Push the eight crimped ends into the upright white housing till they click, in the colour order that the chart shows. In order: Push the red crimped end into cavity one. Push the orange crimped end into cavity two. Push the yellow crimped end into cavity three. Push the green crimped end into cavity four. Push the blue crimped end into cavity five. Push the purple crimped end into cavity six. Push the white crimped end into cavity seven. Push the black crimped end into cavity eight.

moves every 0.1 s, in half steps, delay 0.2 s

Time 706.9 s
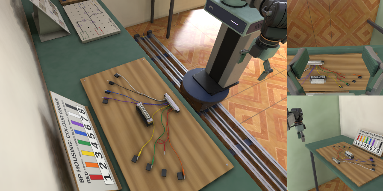C552 R605629384500600500547500412096e610577408

hold
R494502500497496506500
R486502497492492514500
R469506495482482530500
R449510493473470549500
R431514491470458566500
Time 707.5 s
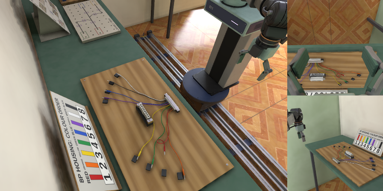C552 R603629383493600496551500414096e612577410

R419514489473450577500
R413512486480444581500
R411512483488442585500
R409512485496440585500
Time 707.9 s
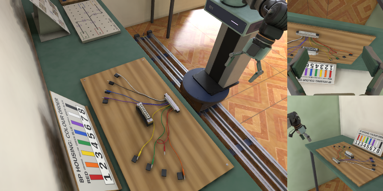C552 R590632381460588474570511429096e617585420

R409512485503440586500
R408512483510442587500
R406510482514442586500
R406510482521442584500
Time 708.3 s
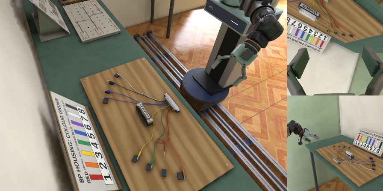C552 R575634378435562455576547455096e617600428

R406508482527444584500
R406508482531444583500
R406506482534446583500
R406506482537446580500
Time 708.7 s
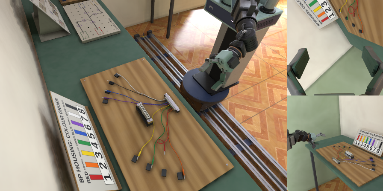C552 R559636375429535439554583486096e607613434

R408506481540448580500
R408506478543448577500
R410504478545448577500
R413504478545448574500
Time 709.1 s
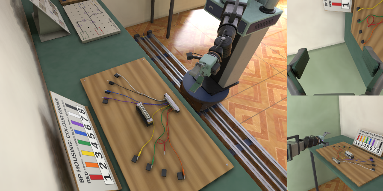C552 R544636371438519423510598516096e590622437

R419504480545450568500
R423504479545452566500
R425504477548450566500
R423504476551448565500
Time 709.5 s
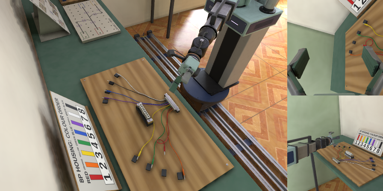C552 R530637367456518412462585536096e569623438

R422506475554446565500
R425508475555444564500
R427510475558442561500
R430510474559442557500
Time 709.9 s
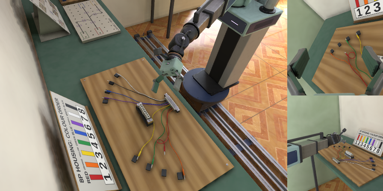C552 R518638362474531408423551539096e548618434

R436512474559442551500
R444514477555448544500
R457512481543458533500
R472508489529472522500
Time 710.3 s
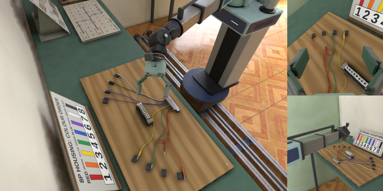C552 R506640357492557418402508516096e529608424

R486504495516486512500
R494500497507494504500
hold
R500500500
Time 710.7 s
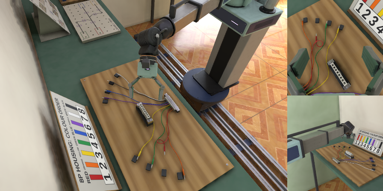C552 R503641356494564423400500507096e523604418

hold
R501502501500500500460
R510508496499500501460
R521520490499500501460
R542540479499498501460
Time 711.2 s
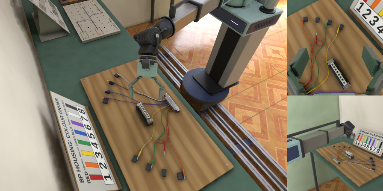C552 R503641356495564424400500507093e523604418

R560560469499498501460
R577578460499496501460
R581590456499496501460
R574594452499496501472
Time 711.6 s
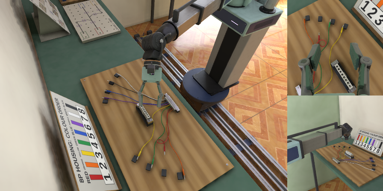C552 R510648353495564423400499506048e531612415

R563596452500496500500
R544584460501496499500
R525564471503498497500
R511538483
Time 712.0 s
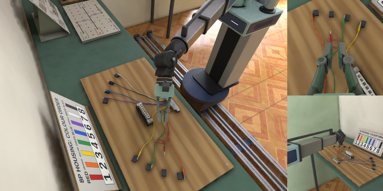C552 R522664345496563423400499504011e540626408

hold
hold
hold
R497512483
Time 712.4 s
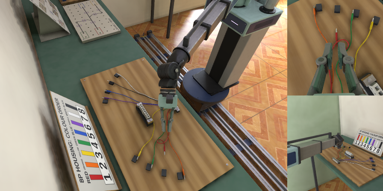C552 R525670342497564423400500503011e541630406

R494526466
R492544445500502500500
R492554437
R495550445
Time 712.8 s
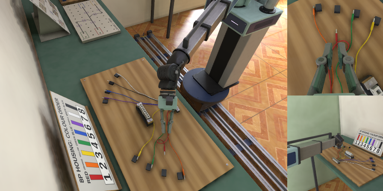C552 R524674338497564423400500503011e540633402

R496542460500502500500
R498528479
R498518490
hold
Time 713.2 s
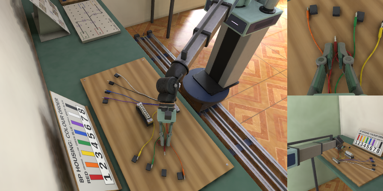C552 R523681330497564423400500504011e539640394

hold
R500504497500500500490
hold
hold
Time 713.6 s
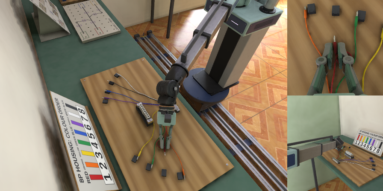C552 R523682330496564423400500505010e539641394

hold
hold
hold
hold
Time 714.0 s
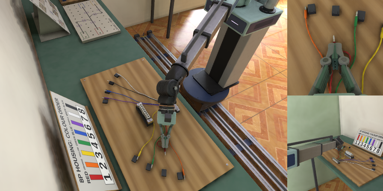C552 R523682330496564423400500505000e539640394

hold
hold
hold
R500502497
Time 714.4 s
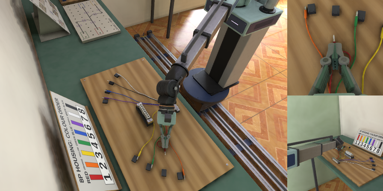C552 R523682330496564423400500505000e539640394

R500500497501500499510
R500500497501500499505
hold
hold
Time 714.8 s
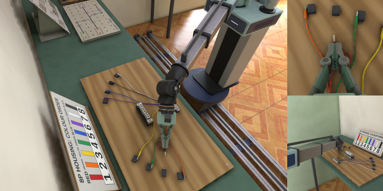C552 R523681330496564423400500505008e539640394

hold
hold
R500498500
R501492501
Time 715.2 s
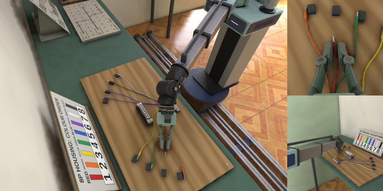C552 R523682330496564424400500505011e539640393

R500482506
R500468517
R501458531
R504454545
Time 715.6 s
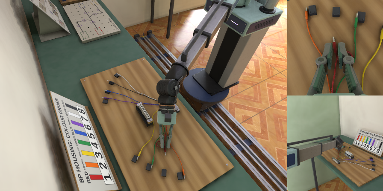C552 R523678331496564424400500505011e539638394

R504456554
R504464548
R504476537
R503488520
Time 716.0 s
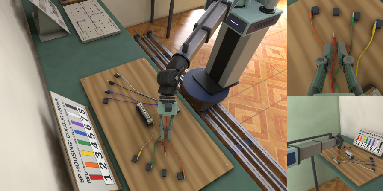C552 R524671339496564424400500505011e540631402

R500496508
hold
hold
hold
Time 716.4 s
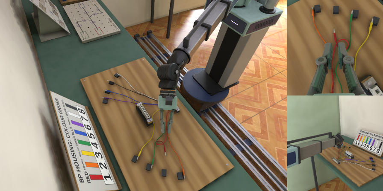C552 R524670341496564424400500505011e540630405

R500502483500494500500
R498504465500488500500
R496514438500482500500
R496526424500480500500
R497542434500484500500
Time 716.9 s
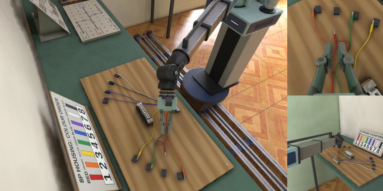C552 R524671338499564423400500501011e538630400

R499552455
R501550482
R501538496
R500526503
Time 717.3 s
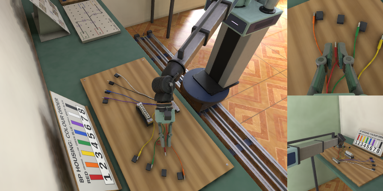C552 R524677328506565424400500493011e534637391

R499518504
hold
hold
hold
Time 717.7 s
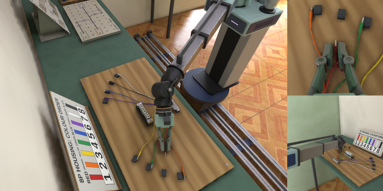C552 R524682328506564424400500493011e534641391

R500500500500500500489
hold
hold
hold
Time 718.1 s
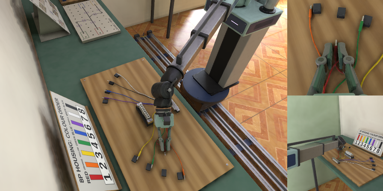C552 R523682328506564424400500493010e534641391

hold
hold
R500488500
R500474500500502497500
R496444504501508490500
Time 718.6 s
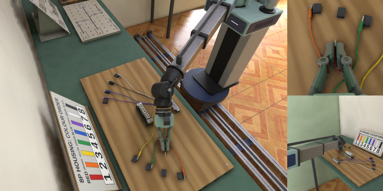C552 R523682328506564424400500493005e534640391

R492418509502516480500
R483400517505530460500
R476396525509542442500
R469410532511554428500
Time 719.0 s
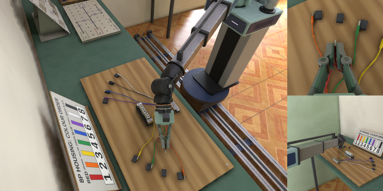C552 R522670329506565424401510501005e533630392

R467426535515560420500
R467444537517562419500
R468456539520564419500
R467464540520564419500
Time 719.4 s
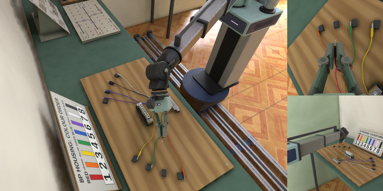C552 R518658334510567427415544529005e526617396

R468472542521566420500
R471476542523566422500
R471480544524566423500
R473484546527568423500
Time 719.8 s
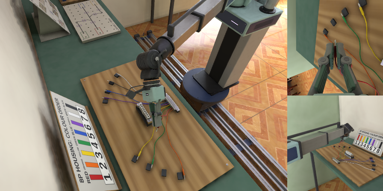C552 R512652340515570430460569560005e519610400

R473488546528568424500
R474490547530568426500
R475494549530568426500
R477502550531570427500
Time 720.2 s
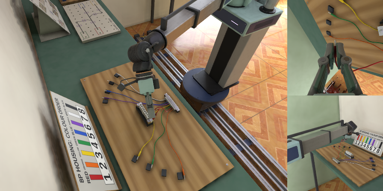C552 R507649348520573435517563576005e512607404

R478514551534572427500
R484534548534568433500
R491556544533562437500
R499576533526548453500
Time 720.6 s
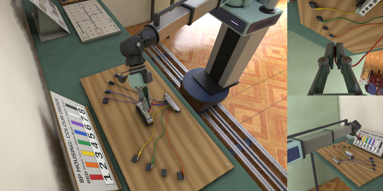C552 R504650356526575440567531567005e506607409

R505582521518532470500
R509566508
R507544504504506496500
R504522501501502499500
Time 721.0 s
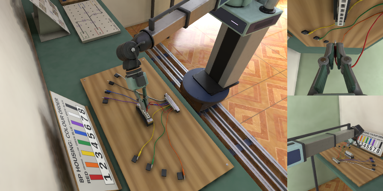C552 R503663362530577443588501548005e504618411

hold
hold
hold
hold
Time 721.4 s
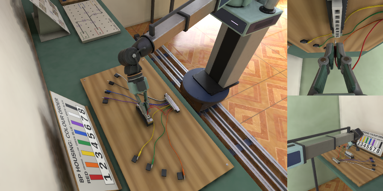C552 R504666362530577444588500548005e504620411

R503504500
R506508503
R507510504
R504512504
R503514503
R500516500
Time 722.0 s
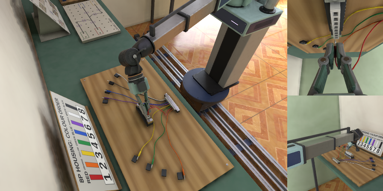C552 R505667362530577443588500548005e505621412

R500514500
R500510500511500505500
R500506500527500512500
R500504500540500519500
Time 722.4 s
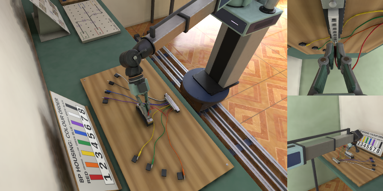C552 R505669363530577443588500548005e505623412

R500500500543500522500
R499504501531500516500
R499510501
R497518503
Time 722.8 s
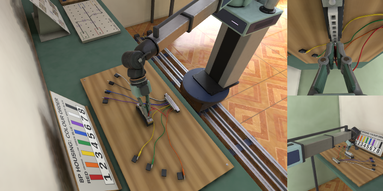C552 R505669362521590461588500548005e510616402

R497522503
R499524501
hold
hold
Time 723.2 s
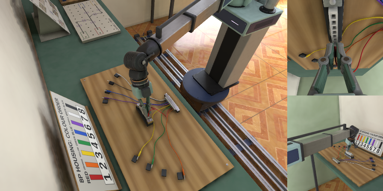C552 R505670362520591463588500548005e510617402

R499506499
R499502499
R499498499
R499496499
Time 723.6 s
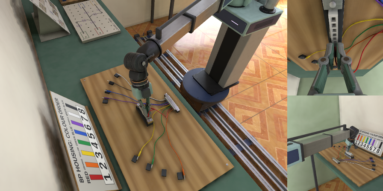C552 R505671362520591464588500548005e510617401

hold
hold
hold
hold
R500500500500500500500
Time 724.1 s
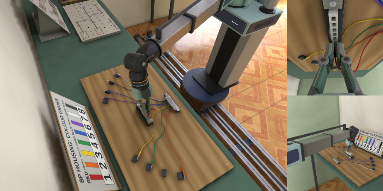C552 R505671362520591465588499548005e510617401

hold
hold
hold
R500500500500500500510
R500500500500500500505
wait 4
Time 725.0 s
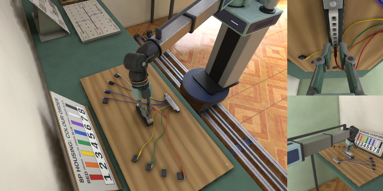C552 R505671362520591465588499548011e510617401

R499496501
R496480507499500501500
R493458513496496504500
R490426519490484510500
R492406517483470517500
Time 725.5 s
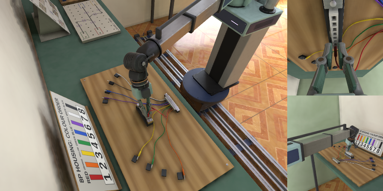C552 R504668363519591464588500548011e510614402

R497402503475452529500
R508416486470438540500
R516436469466428547500
R525454457466424550500
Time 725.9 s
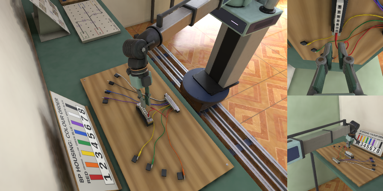C552 R504653364516589457573519566011e512602407

R529466450467424552500
R532478447470426554500
R537486444471426556500
R540494444473426557500
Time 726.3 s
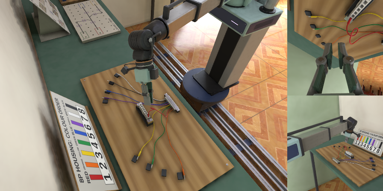C552 R508646358512584447536546581011e518599406

R541498443471428559500
R543504441473428560500
R546508441474430561500
R547514443476432563500
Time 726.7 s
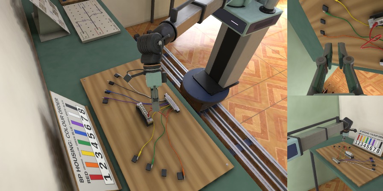C552 R514645348510578438483562576011e525602402

R551520444476432563500
R551526447477434564500
R551532447477434567500
R551540447479436568500
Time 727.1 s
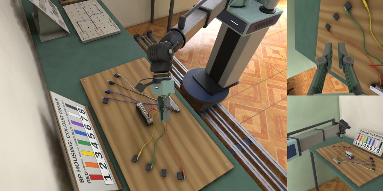C552 R523648339509572431435557550011e533607398

R554550447480438570500
R554560444483440567500
R551574444486444561500
R544582445490452551500
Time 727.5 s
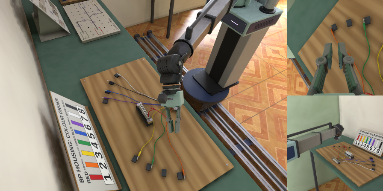C552 R531654330509566426405529514011e541617392

R530576454494468535500
R518558467498482520500
R508534483
hold
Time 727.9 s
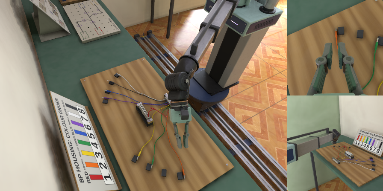C552 R539667321510564424401502488011e546628385

hold
hold
R498512482501502499500
R496524463500504500500
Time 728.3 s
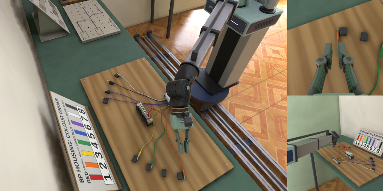C552 R539670320510564424401500486011e546630384

R499544441500506500500
R500554434500506500500
R502552443
R501542459
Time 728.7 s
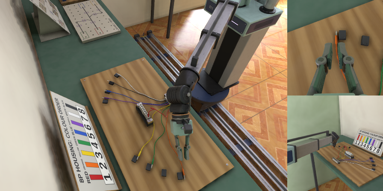C552 R539676312508564424401500489011e546635377

R501528479500502500500
R501518490
hold
hold
